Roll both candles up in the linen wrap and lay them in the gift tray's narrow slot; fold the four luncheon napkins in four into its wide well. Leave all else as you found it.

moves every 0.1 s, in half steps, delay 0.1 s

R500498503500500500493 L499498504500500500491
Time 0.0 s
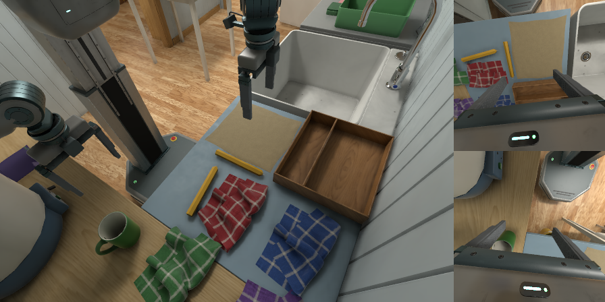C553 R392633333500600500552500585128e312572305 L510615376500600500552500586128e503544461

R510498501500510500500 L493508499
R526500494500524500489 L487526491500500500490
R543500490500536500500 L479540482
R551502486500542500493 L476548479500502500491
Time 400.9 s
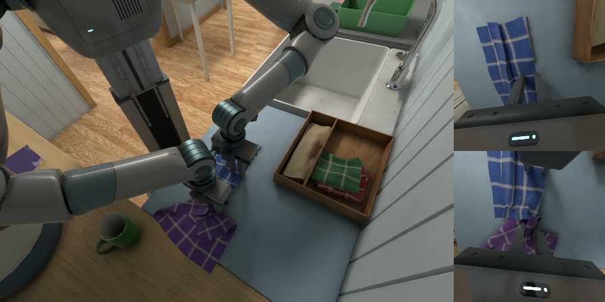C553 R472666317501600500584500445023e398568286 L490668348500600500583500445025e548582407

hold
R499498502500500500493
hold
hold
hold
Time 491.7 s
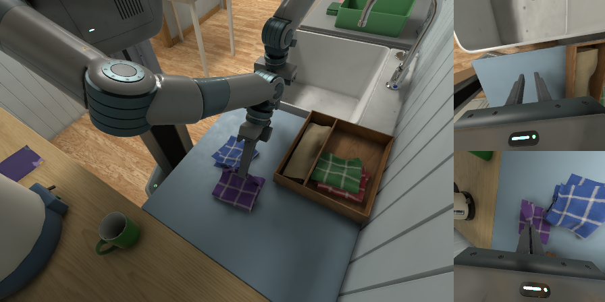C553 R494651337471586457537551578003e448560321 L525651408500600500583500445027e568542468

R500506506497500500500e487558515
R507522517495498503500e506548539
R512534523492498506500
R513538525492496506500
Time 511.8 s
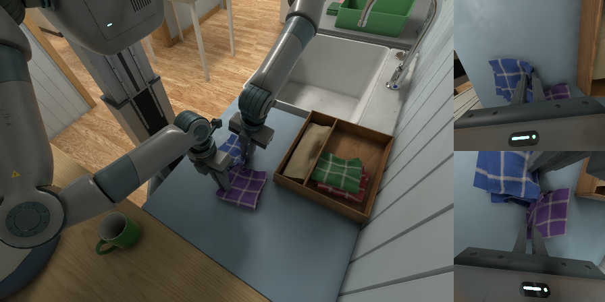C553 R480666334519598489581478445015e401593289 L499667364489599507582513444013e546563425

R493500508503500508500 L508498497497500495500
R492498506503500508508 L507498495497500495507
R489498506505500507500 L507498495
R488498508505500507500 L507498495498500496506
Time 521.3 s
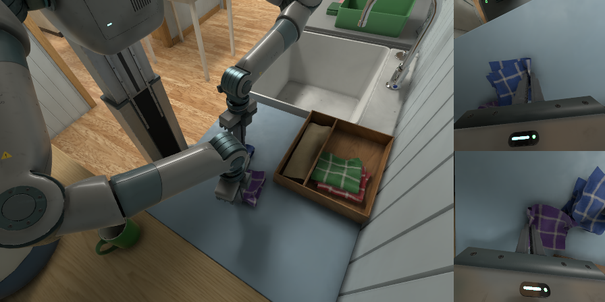C553 R490667325503600504539495592005e417575283 L493667378497600495570505571008e546578445

R497488503502502501500 L497488500498500499500e504488493
R498474506503502503500 L496474499498502499500e506482490
R499462507502504504500 L495462496497502497500
R501454508502504504500 L495456493498502496500
R501454511502504504500 L494454492498502496500
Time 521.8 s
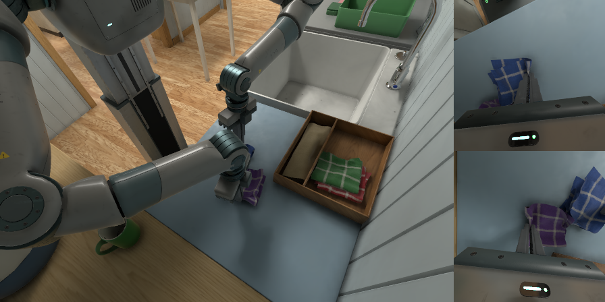C553 R490664325502600505540494591004e417573282 L493663377498600494571506570003e547576443

R502454513505506504500 L492454491498502496490
R504454514506512505500 L492454488495508496500
R508454515507518504500 L490454487493512496500
R508454518509524505500 L489454485491516495500
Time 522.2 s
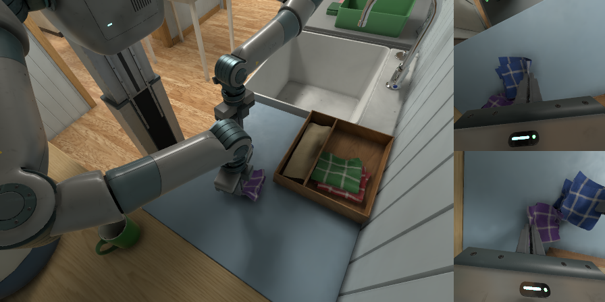C553 R491656327500600508545493589004e419570281 L491656375500600493573505568003e548572441

R509456521509526505500 L487454484490516496500
R512454523510528506500 L487454481491518495500
R512456523509526508500 L486458480491516495500e504472477
R510468519506518505500 L489470485493512496500
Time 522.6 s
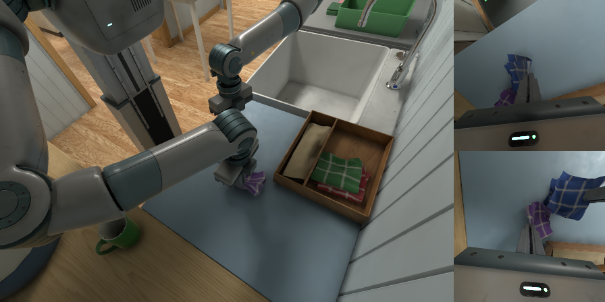C553 R493648330498599513558490581004e421568281 L490648372502599487579507560003e549568438

hold
hold
hold
L499498502
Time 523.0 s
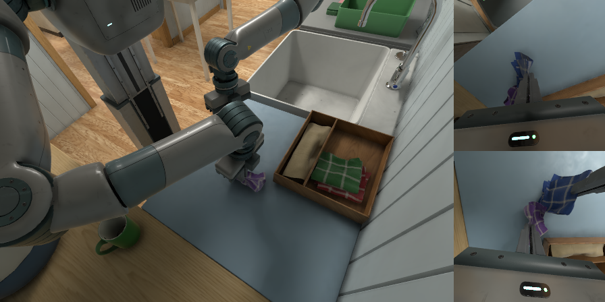C553 R494646332498599516563489577004e422567282 L489645370502599484582507557003e549567437

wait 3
R497500500
L497500500
hold
hold
L499498502
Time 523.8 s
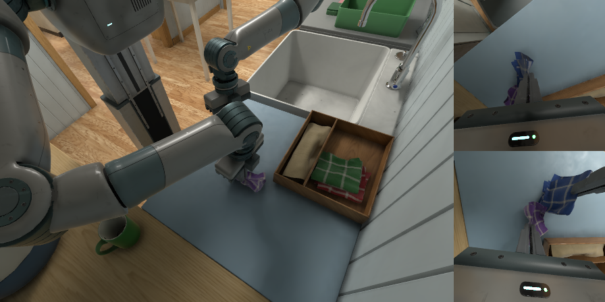C553 R494646332498599516563489577004e421567282 L488645370502599484582507557003e549567437

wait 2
R496484505500518500500 L502486501500516497500
R495472506500534503500 L504474498501530496500
R494462510499546504500 L508464497501542496500
R494462513500548506500 L510460495501544496500
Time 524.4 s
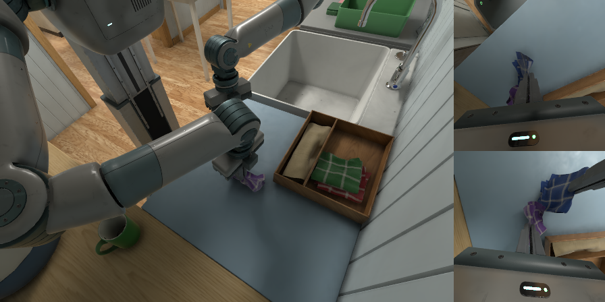C553 R493642333499599516574490567004e420567281 L489642370502599484589506546003e550563436

R494462513500550506500 L511460496501546496500
R494462513500550506500 L512462495500546494500
R494462513499550507500 L514462496500546494500
R495462515499548507500 L515462495500544494500
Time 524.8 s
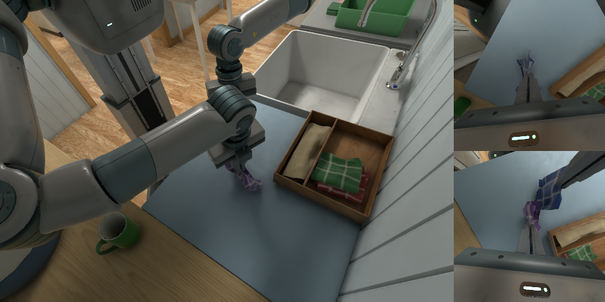C553 R493636335500599516590493542004e420566280 L492636369500599484598503521003e553555436

R495462515499548504500 L517462496501542496500e513444500
R498462514497548503500 L520462499503540497500
R497462516497548503500 L524462502504538498500
R497462516496548505500 L527462505504538498500
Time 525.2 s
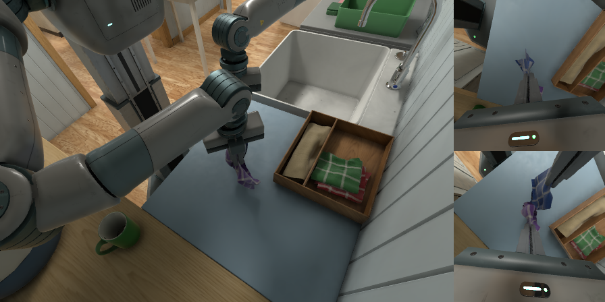C553 R492630337502599514599496515004e420564280 L495630368499599485600501496003e555545436

R498462517496546505500 L532462509504536498500
R500464518496546505500 L535464509504536498500
R501468520496546502500 L539468510504536498500
R504470520496546502500 L541472511504536498500
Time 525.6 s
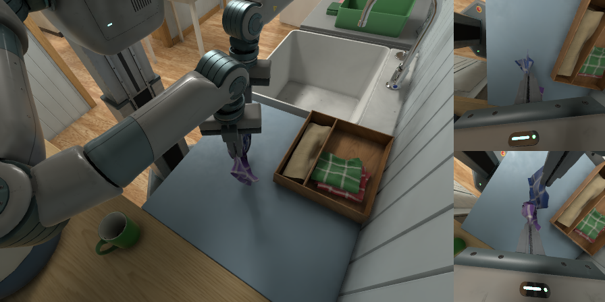C553 R492624339503599512599498488004e423563280 L501624369497599488597500475003e557538440

R510474519497544503500 L543474511504534498500
R514476520497542503500 L546476511504530498500
R523480522499540502500 L550480509501528498500
R530482523499538502500 L553482512501526498500
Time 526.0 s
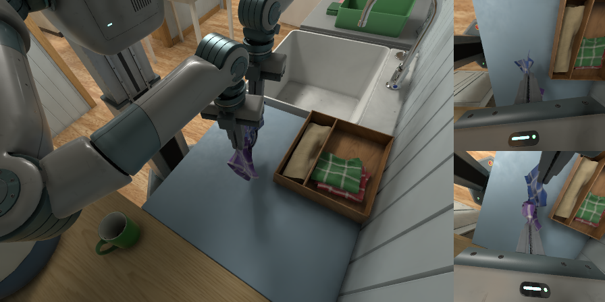C553 R495620343504600509593499464004e427562282 L509620370495600491591500457003e558533445

R537484524499536502500 L558486513501526498500
R540486524499534502500 L558486513501524498500
R530490518499524502500 L542490510501516498500
R515496510500514500500
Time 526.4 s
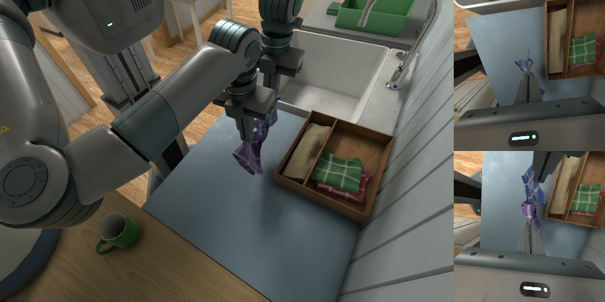C553 R501618346505600507584500446004e434562286 L519618372495600493584501445003e559531451

R502498504
hold
L497498500
hold
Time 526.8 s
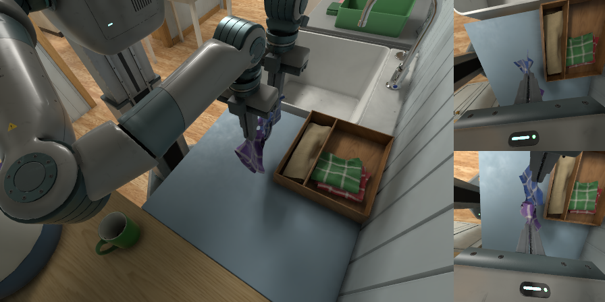C553 R502618347505600507583500444004e435562287 L519618372495600493583500445003e559531451

hold
hold
hold
hold
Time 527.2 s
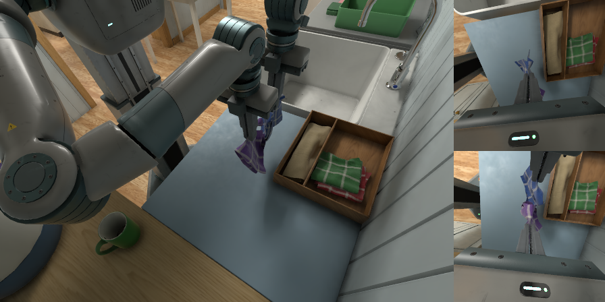C553 R502618347505600507583500444004e435562287 L520618373495600493583500445003e559531451

hold
hold
hold
hold
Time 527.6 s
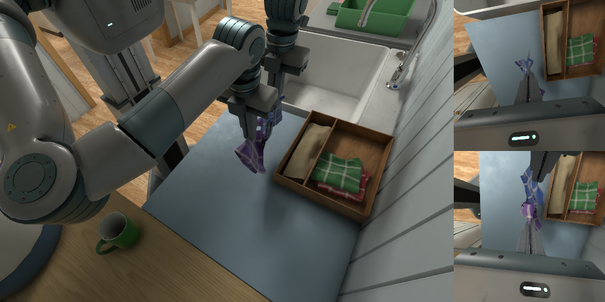C553 R502618347505600507583500444004e435562287 L519618373495600493583500445003e559531451

hold
hold
hold
hold
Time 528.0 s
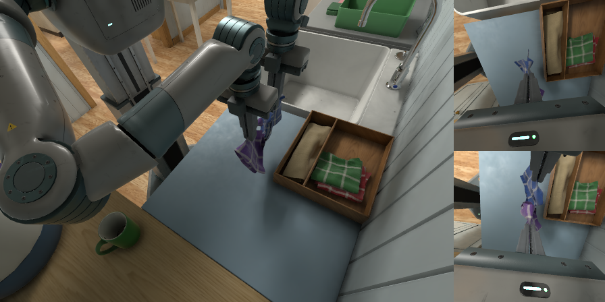C553 R502618347505600507583500444004e435562287 L519618373495600493583500445003e559531451

hold
hold
hold
hold
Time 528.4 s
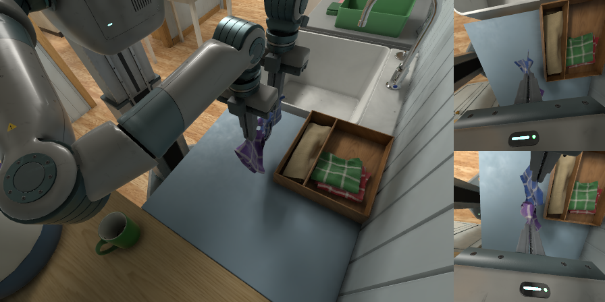C553 R502618347505600507583500444004e435562287 L519618373495600493583500445003e559531451

hold
hold
hold
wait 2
R508518515 L508518515e501508511
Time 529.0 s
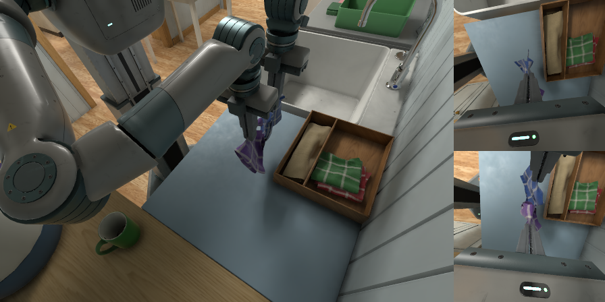C553 R502618347505600507583500444004e435562287 L519618373495600493583500445003e559531451

R518538528 L518538528e503516527
R529552540 L527554542
R533554547 L533554547
R538550548 L538550548
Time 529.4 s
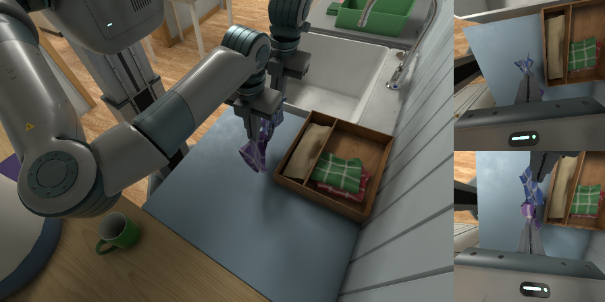C553 R506626352505600507583500444004e439567291 L524625378495600493583500445003e560534457

R539548552 L541548551
R545544558498500499500 L545546558500502497500
R550542562498500496500 L550542564498502496500
R553536559497500495500 L551538560497500495500
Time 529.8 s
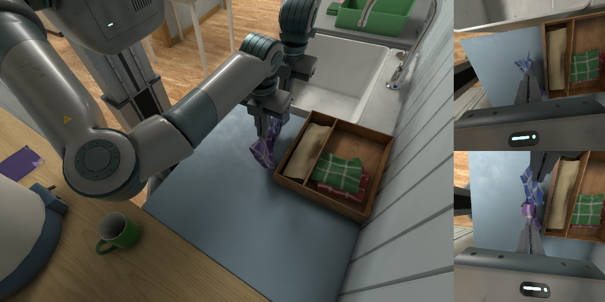C553 R514634361505600507583500444004e447571300 L531634387496600493583500444003e560538468

R550530549495500493500 L549530547495500493500
R543520524495500493500 L543522521495500493500e498504530
R539512497497500492500 L538514499497500492500
R539508476497500492500 L541506477498500493500
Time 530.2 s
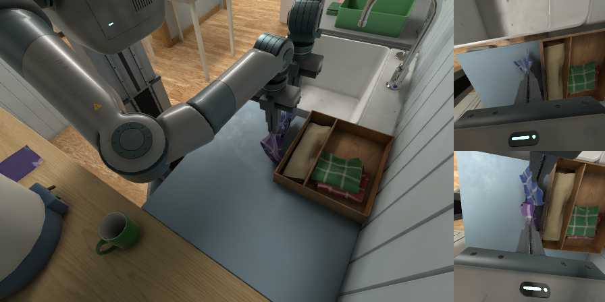C553 R522638367508600504583496444004e453573307 L540638393499599490583495444003e560539476

R546504465497500492500 L546502465498500493500
R551502462495500493500 L552500461495500493500
R557500462495500493500 L555502460495500493500
R557502462495500493500 L557502462495500493500
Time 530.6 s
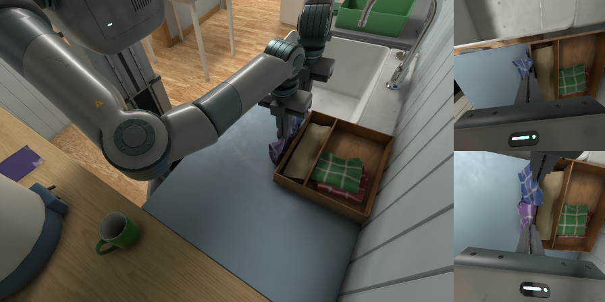C553 R531639361512599502583491445004e455571308 L548639387502599488583492445003e560540472

R554502462497500492500 L555502463495500493500
R551504462497500492500 L553502463494500492500
R548502462497500492500 L547502464494500492500e499504473
R548504465495500493500 L546504465494500492500e499504473
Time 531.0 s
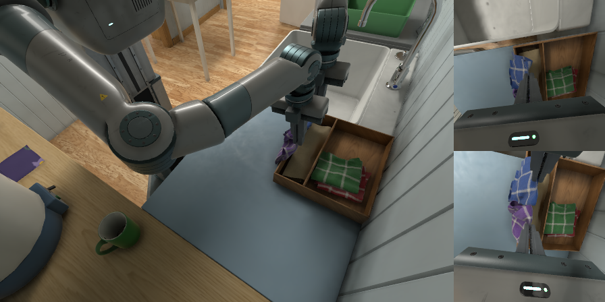C553 R540640355516599500582487445004e457569310 L558640381506599485582487445003e560541469

R547504467494500492500 L547504467497500492500e499506470
R546506468494500492500 L546506468497500492500e499508470
R543506468495500493500 L543504468495500493500e499508470
R528502477497502495500 L530502478
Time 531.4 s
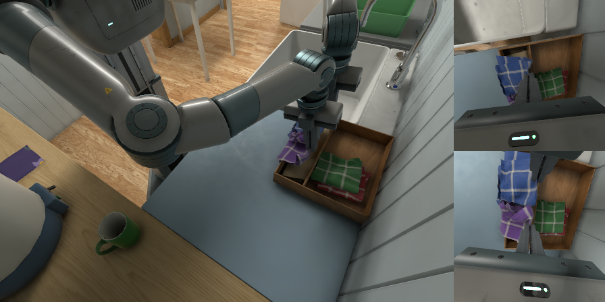C553 R549642349519598497582483445004e460568313 L566642375510598483582483445003e560541465

R513500488
L503498497
R497498500500500497500
hold
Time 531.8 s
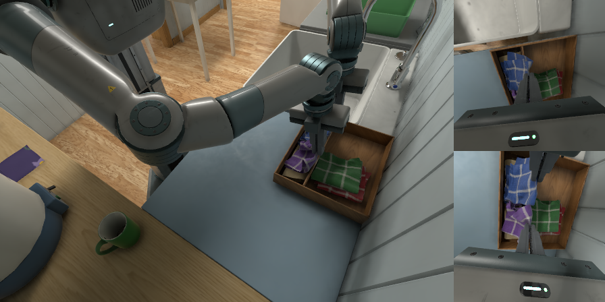C553 R551642348521598496581481445004e460568313 L568642374511598482582481446003e560541464

hold
hold
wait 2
R496496499 L494496498
hold
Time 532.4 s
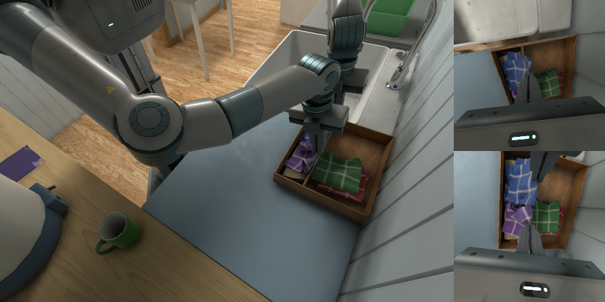C553 R551642348521598496581480445004e460568313 L568642374510598482582481446003e560541464

hold
R497496500
hold
hold
R509500487498500499500 L511502491498500496500
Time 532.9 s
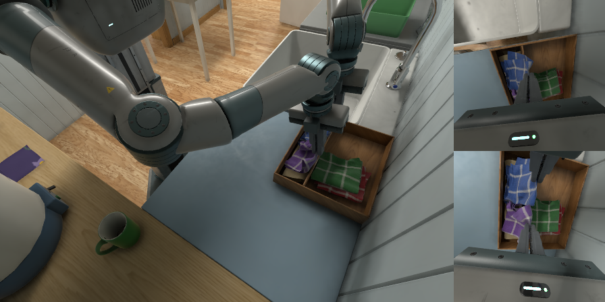C553 R551642348521598497581481445004e460568313 L568642373511598482582481446003e560541464

R519504472497500497500 L526504483498500493500
R528506461494500498500 L535508475499500492500
R530508460493500496500 L539510473499500492500
R530508462492502493500 L539510473499500492500
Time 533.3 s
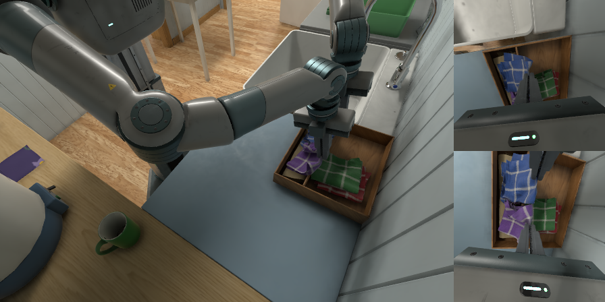C553 R555643342522597494581478446004e461567314 L573643370514597482581478446003e559543460

R530508465492502493500 L536510473497500492500
R530508468492500493500 L535510475498500490500
R530508471494500495500 L534512476498500490500
R529510472494500495500 L534514476
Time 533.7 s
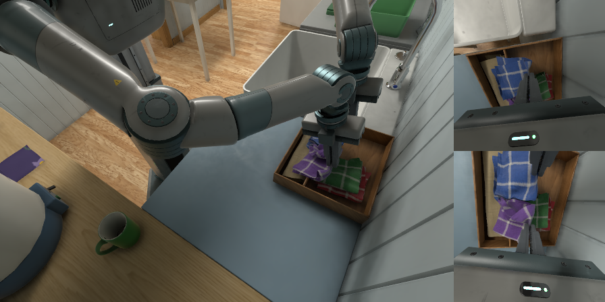C553 R561645337525596490580474446004e463567317 L580646365518596481580474446003e559545456

R531512474 L532514478497498495500
R530514478497500495500 L530516478497500495500
R528514479 L528518479497500495500e492516469
R525514480498500496500 L528518479
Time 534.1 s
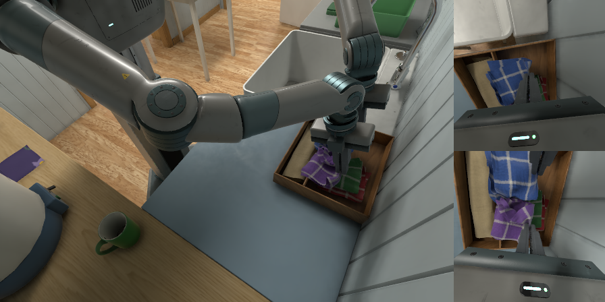C553 R566648333527596488579471447004e466567321 L586649362521596479579471447003e558548452

R524514481498500496500 L526516483498500496500
R515512486 L516512487
hold
R498498499498500499500
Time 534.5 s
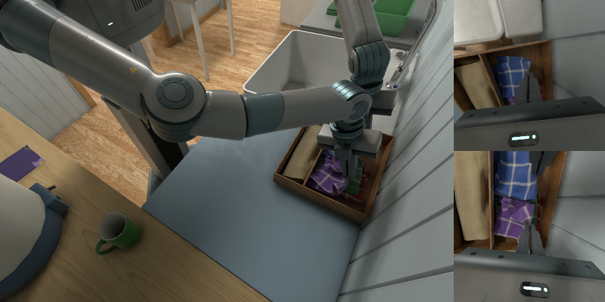C553 R570650330528595488579470447004e468567325 L589652359522595479579470447003e557549449

hold
hold
hold
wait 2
R497496500e505506510 L496496499e500504494
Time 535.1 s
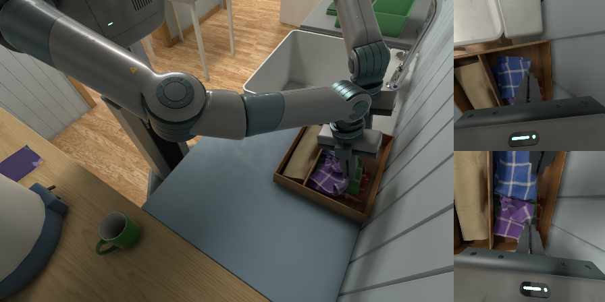C553 R570650330529595487579469447004e468567325 L590652359523595479579469447003e557549449

Re505508504 Le501508496
Re504514501 Le501512498
Re504516495 L497496500e503516500
Re504520493 Le503518503
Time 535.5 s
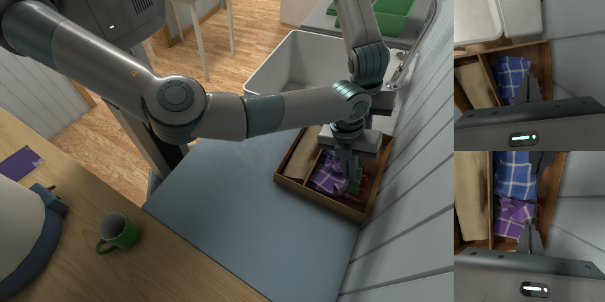C553 R570650330529595487579469447004e468569324 L589651359523595479579469447003e557551449

Re504522493 Le505522504
Re505524491 Le505524504
Re504526493 Le505526504
Re504526493 Le503524503
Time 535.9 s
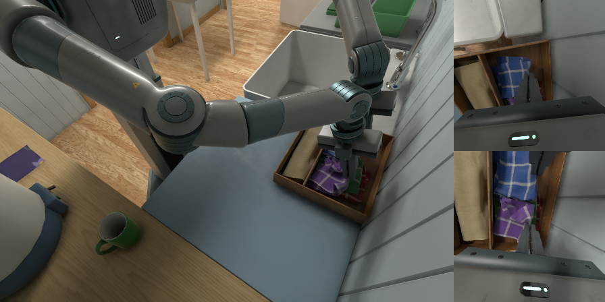C553 R570650330529595487579469447004e468573321 L589651359523595479579469447003e558554451

Re505524494 Le503524503
Re505522497 L497498500e502522501
R496498502e506520500 Le502520501
R497498500e506514502
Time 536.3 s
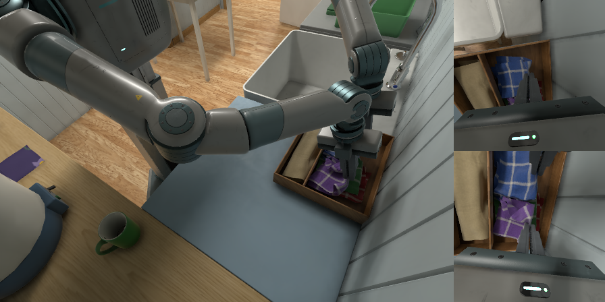C553 R570650330529595487579469447004e468577319 L590651359523595479579469447003e559557452

L497498500
hold
hold
hold
R500506494500504500500 L501508496
